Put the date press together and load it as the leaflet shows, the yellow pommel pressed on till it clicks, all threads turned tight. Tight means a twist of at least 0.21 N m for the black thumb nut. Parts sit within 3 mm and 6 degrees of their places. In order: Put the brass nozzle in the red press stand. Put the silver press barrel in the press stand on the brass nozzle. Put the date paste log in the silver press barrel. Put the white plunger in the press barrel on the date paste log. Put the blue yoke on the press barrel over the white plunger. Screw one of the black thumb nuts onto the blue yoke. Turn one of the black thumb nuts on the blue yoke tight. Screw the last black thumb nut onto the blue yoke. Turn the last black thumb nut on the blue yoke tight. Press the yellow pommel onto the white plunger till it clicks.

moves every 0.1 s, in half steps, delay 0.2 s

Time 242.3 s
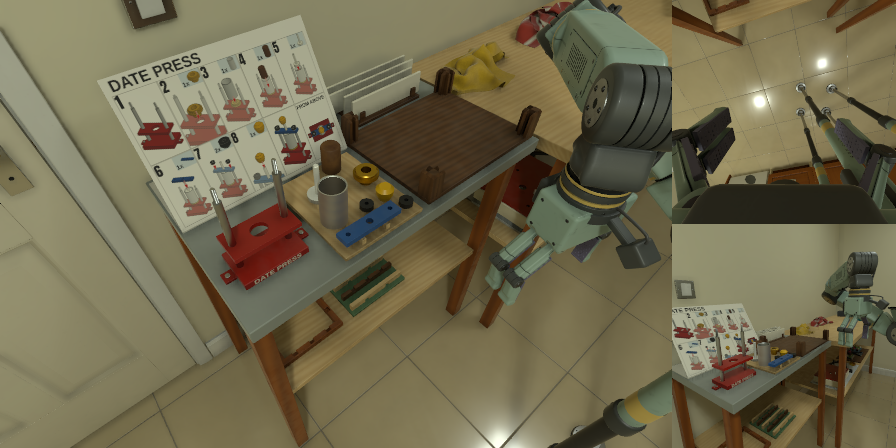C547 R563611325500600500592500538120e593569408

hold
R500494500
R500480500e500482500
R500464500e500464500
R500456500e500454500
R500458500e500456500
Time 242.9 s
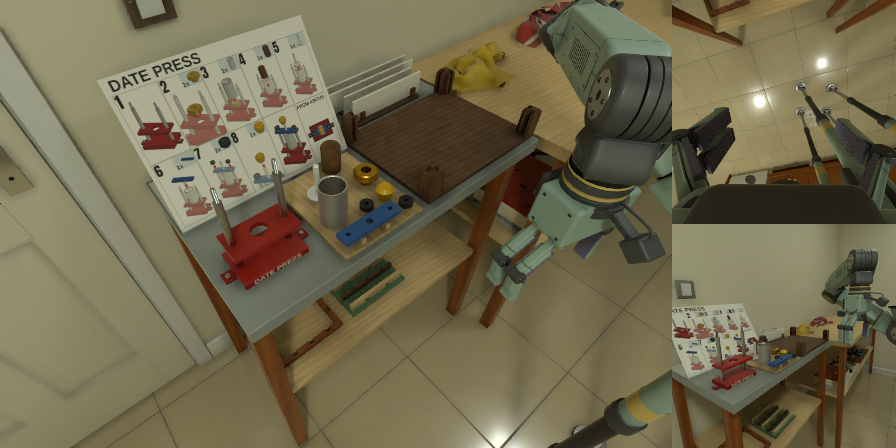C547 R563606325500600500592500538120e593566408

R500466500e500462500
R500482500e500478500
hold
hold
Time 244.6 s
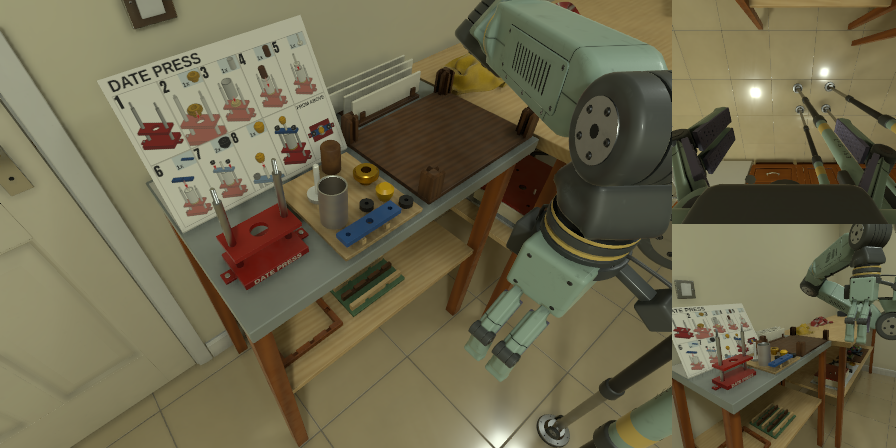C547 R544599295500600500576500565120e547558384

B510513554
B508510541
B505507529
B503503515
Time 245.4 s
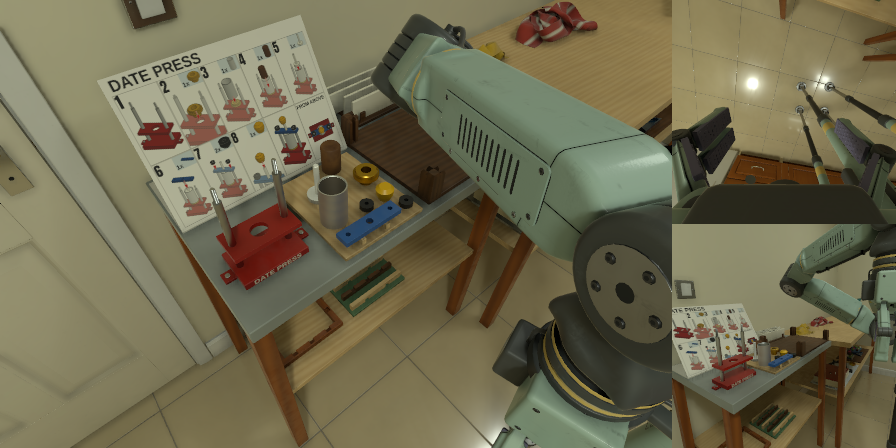C547 R537599275500600500563500578120e524558362

hold
hold
R497502520500498500460
R491504543500498500460
R485508574500496500460
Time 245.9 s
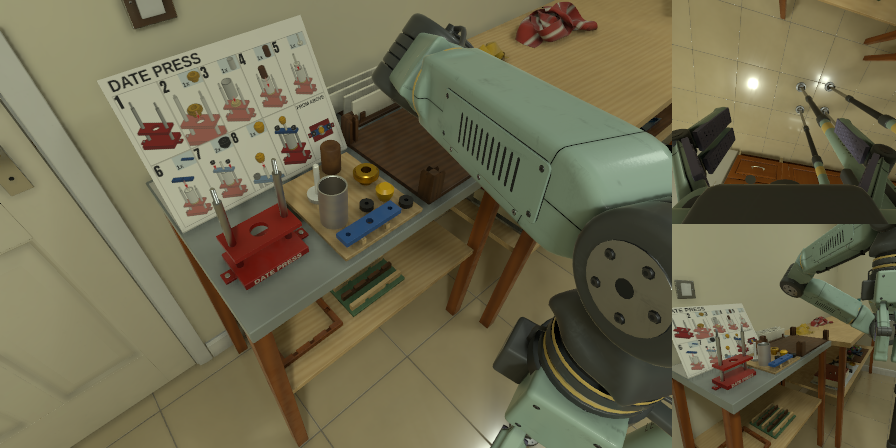C547 R537599275500600500562500578120e524559364

R482510594500494500460
R479512606500492500460
R479512609500492500465e569532599
R479512609502492499500e597506600
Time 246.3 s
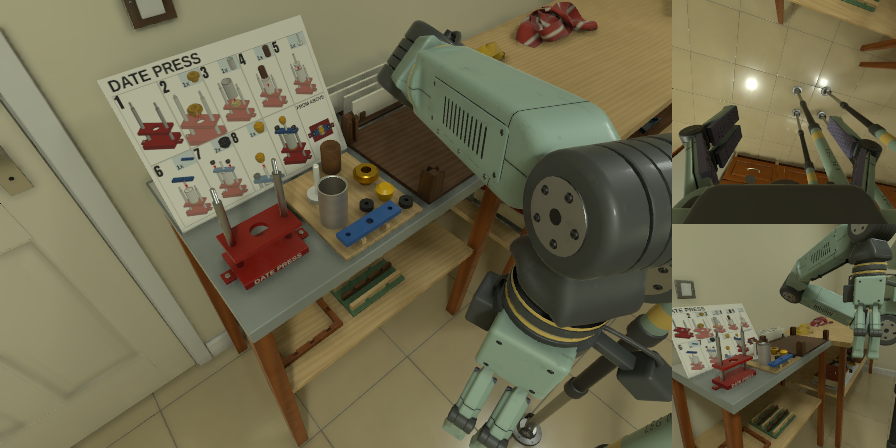C547 R534601292500600499560501580098e529569381

R479512609503492501500e608500592
R478512607503492501500e613500580
R477512610502492499500e615504570
R480512611502494499500e616500556
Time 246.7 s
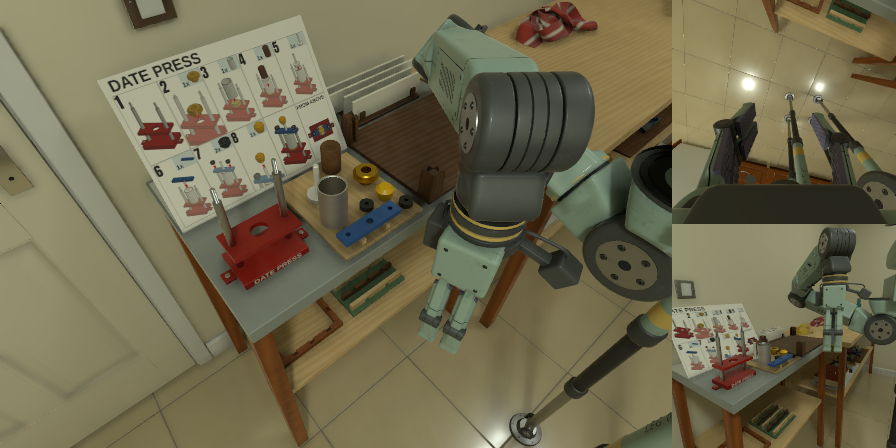C547 R529604314500600499555501584068e551571401

R479512609502494499500e613494542
R477512610501492502500e609494530
R478510607501492502500e590506525
R479512609501492502500e579508517
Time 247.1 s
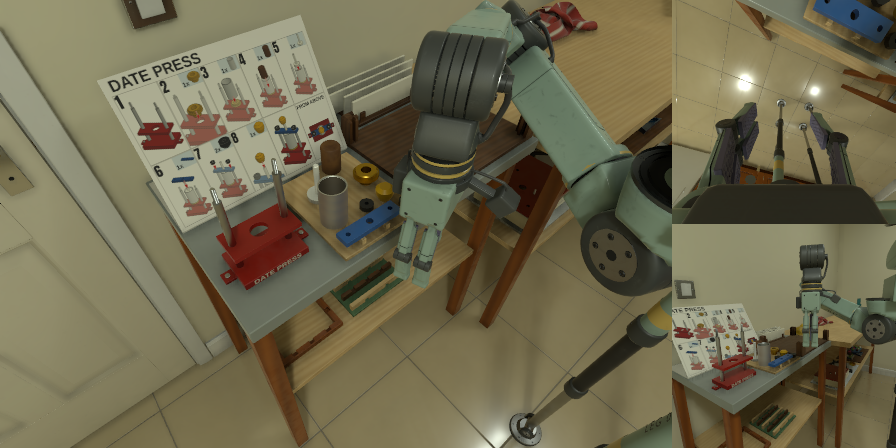C547 R524606338501600499551500586068e575571411

R477512610503492501500e569506511
R478512607503492501500e561498504
R478512607502494499500e553496501
R478512607500494500500e539502502
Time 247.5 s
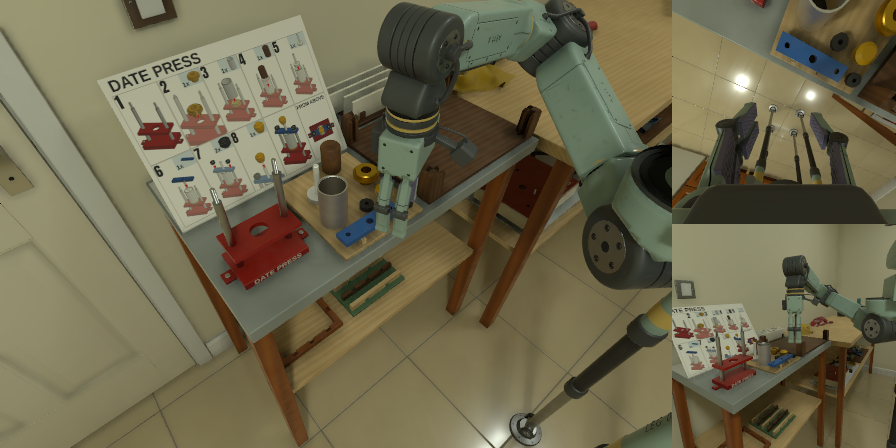C547 R520609361500600499545500589068e590573414

R476512608501492502500e535494497
R476512608503492501500e524496498
R476510608503492501500e511510503
R475512606501492502500
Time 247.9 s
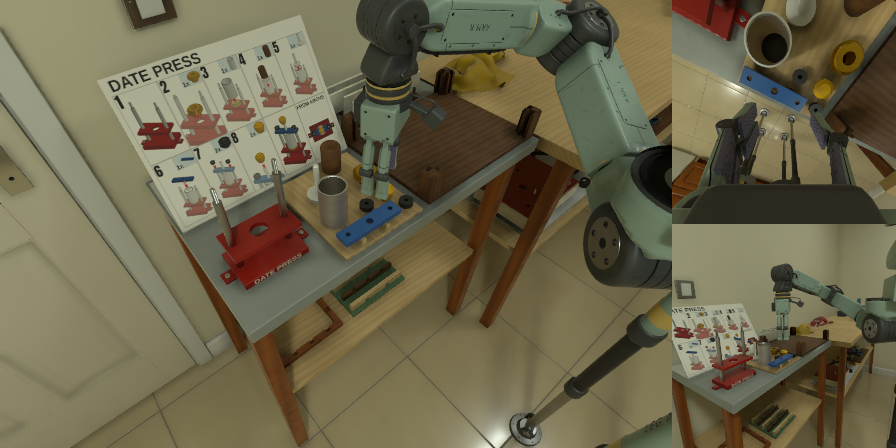C547 R515612384500600499540501591068e598572414

R477518605503494501500
R481536583503496501500
R485552558503496501500
R489552531
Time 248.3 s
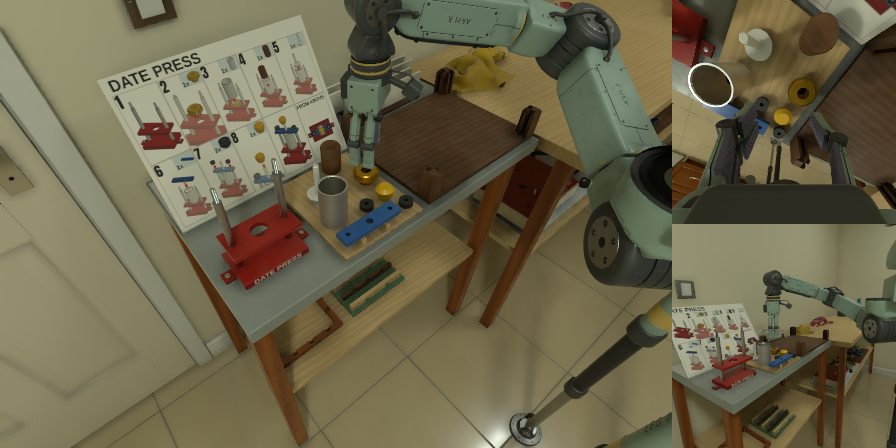C547 R511615406500600499536501593068e597578416

R494536510
R497520499
hold
hold
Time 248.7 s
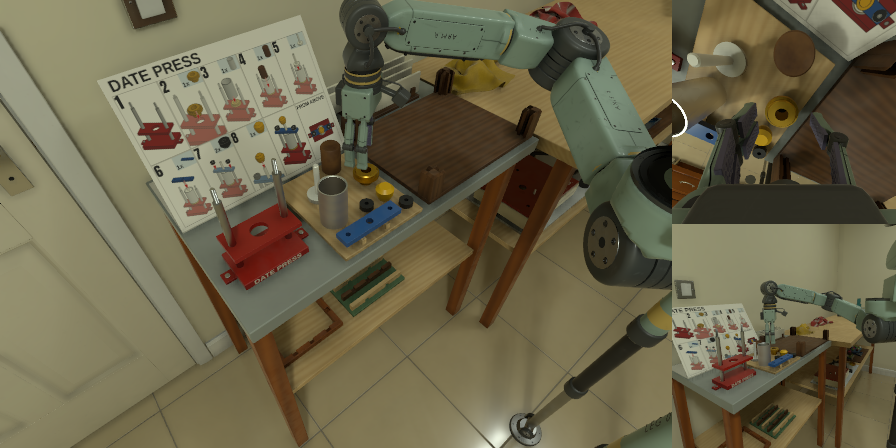C547 R509624412500600500535500594068e597582417

hold
hold
R508508494
R514520488
R512534489
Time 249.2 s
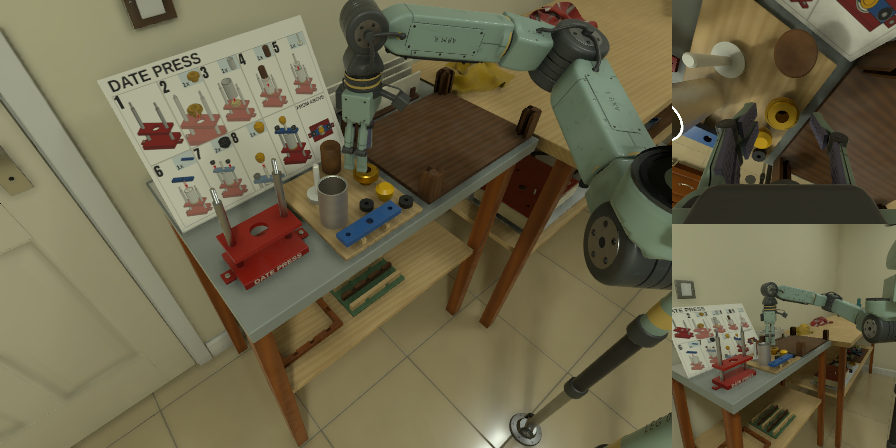C547 R509625412500600500535500594068e598582417

R506542494
R502536499
R500524500
hold
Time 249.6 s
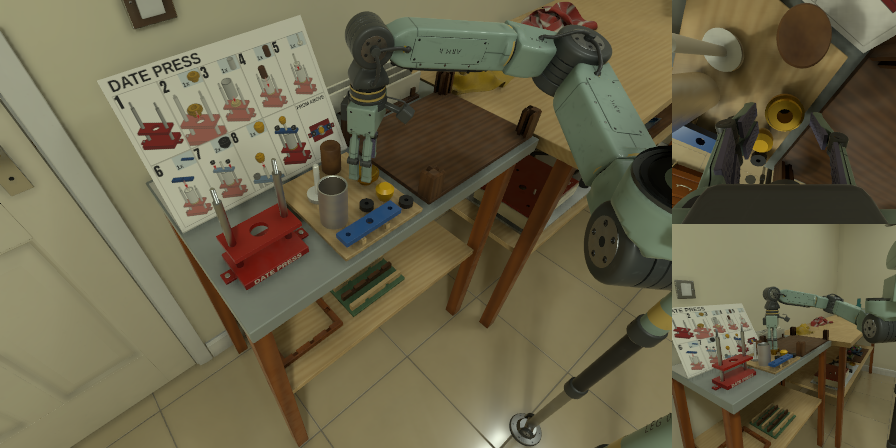C547 R511632410500600500535500594068e600586417

R500504500
hold
hold
R500500500500500500460
R500500500500500500460
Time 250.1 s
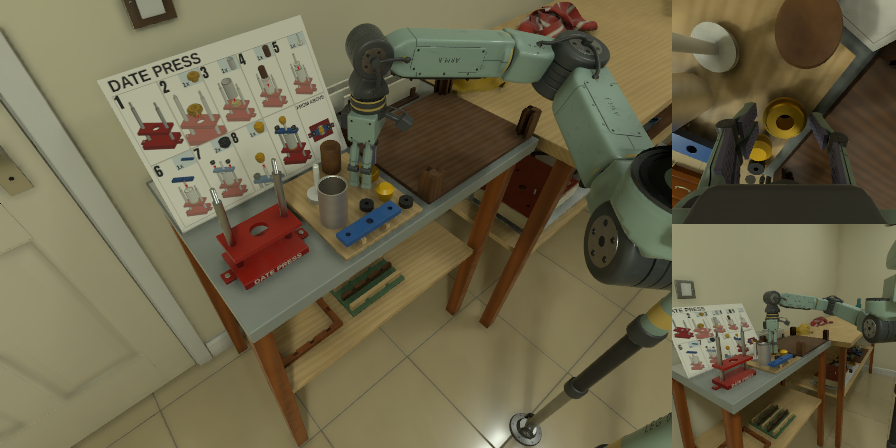C547 R511634410500600500535500594068e600587417

R500500500500500500460
R500500500500500500460
R500500500500500500460
R500500500500500500490
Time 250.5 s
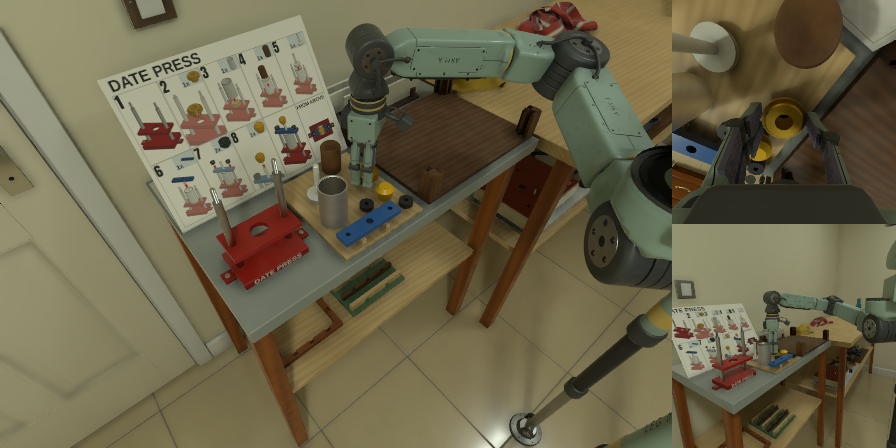C547 R511634410500600500535500594055e600587418

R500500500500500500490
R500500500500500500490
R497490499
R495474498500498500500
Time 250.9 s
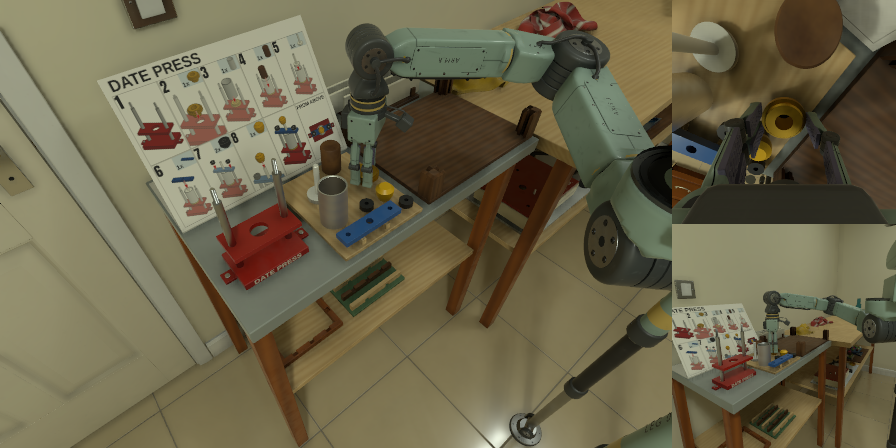C547 R511634410500600500535500594055e600587417

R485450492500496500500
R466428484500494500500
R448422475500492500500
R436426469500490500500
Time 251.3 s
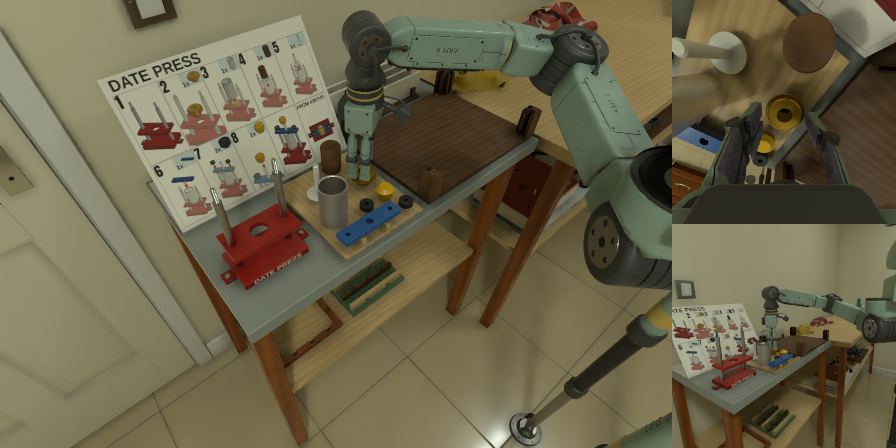C547 R508625408500600500532500595056e596582417

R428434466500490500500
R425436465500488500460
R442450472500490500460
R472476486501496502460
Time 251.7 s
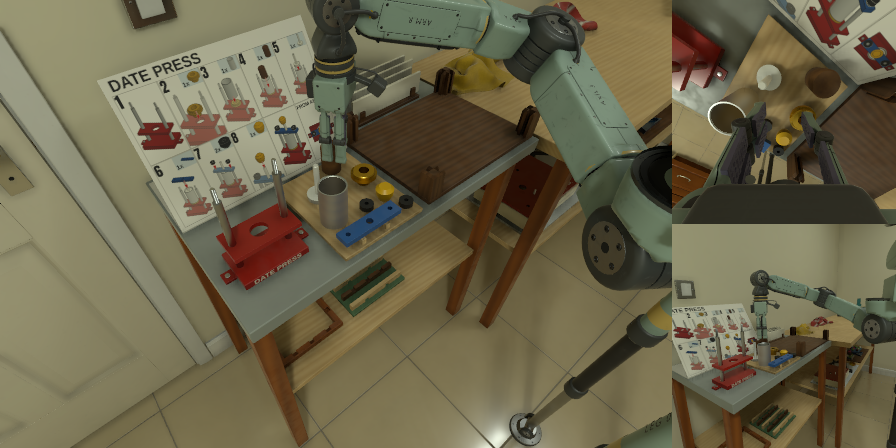C547 R493610401500600500525500597045e579574413

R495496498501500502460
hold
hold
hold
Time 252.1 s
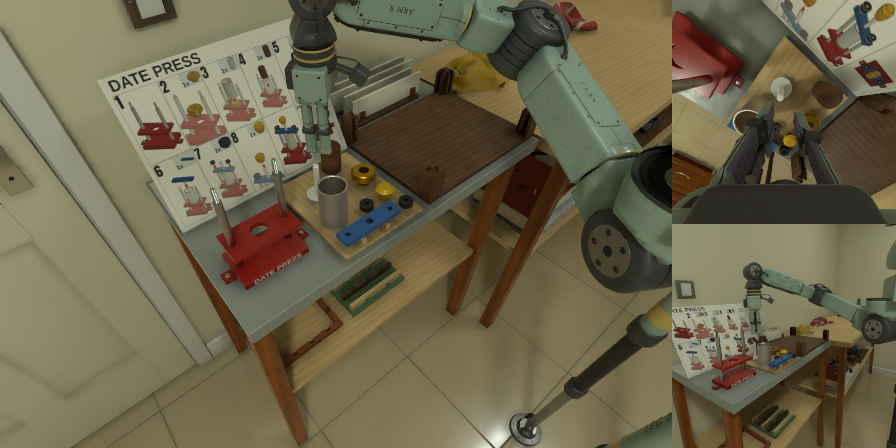C547 R490607399500600500523500597016e575572412

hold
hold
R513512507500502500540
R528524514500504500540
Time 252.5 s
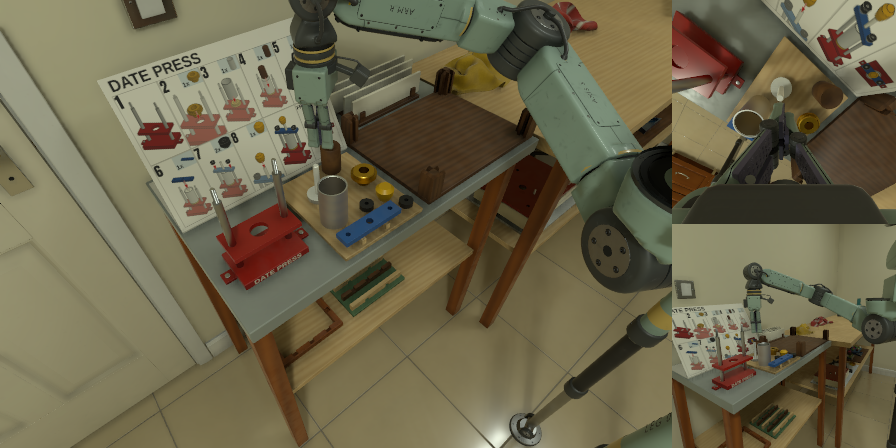C547 R490607399500600500523500597000e575572412

R550544526500508500540
R567556532500512500540
R571560535500512500540
R565556533500510500540
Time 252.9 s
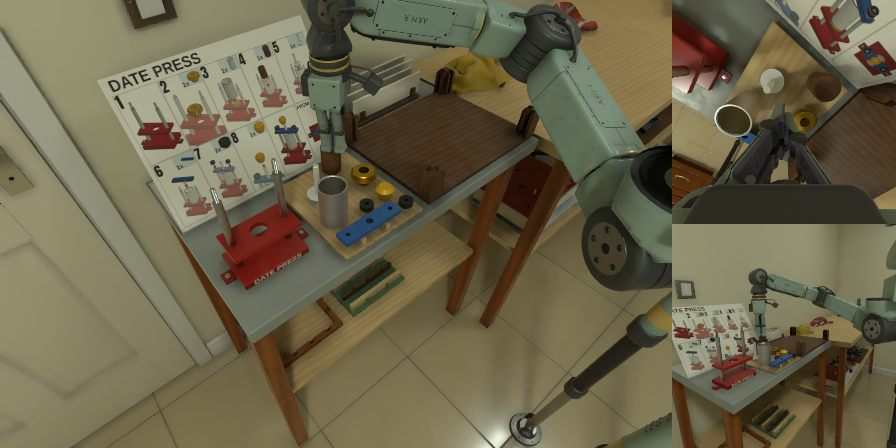C547 R499615404500600500528500596000e586577415

R547542525499508498540
R528526514499506498540
R512510505500502500540
R504502500500500500540
